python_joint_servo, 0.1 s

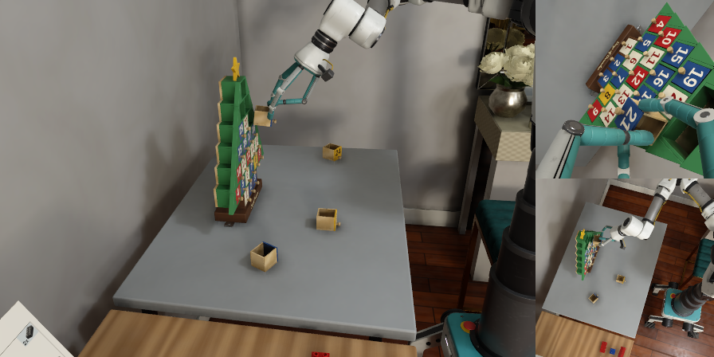R joints 98 48 -105 124 53 -72 82, 643 -142 249, 56 2 -83, 82 5 56, 44, tips 0 30 179, 25 12 201, -25 13 201. Torso joints 388. Camera 515 976 653, 12 -88 -47, -99 -12 -5
arm.servo_j([1.715, 0.838, -1.839, 2.170, 0.930, -1.258, 1.424])
arm.gripper.move(0.044)
arm.move_thumb(0.000, 0.030, 0.179)
arm.move_index(0.025, 0.012, 0.201)
arm.move_middle(-0.025, 0.013, 0.201)
torso.move(0.388)

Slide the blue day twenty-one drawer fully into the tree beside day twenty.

arm.servo_j([1.704, 0.843, -1.848, 2.161, 0.910, -1.237, 1.435])
arm.gripper.move(0.029)
arm.move_thumb(0.000, 0.029, 0.180)
arm.move_index(0.016, 0.010, 0.200)
arm.move_middle(-0.017, 0.010, 0.200)
torso.move(0.390)
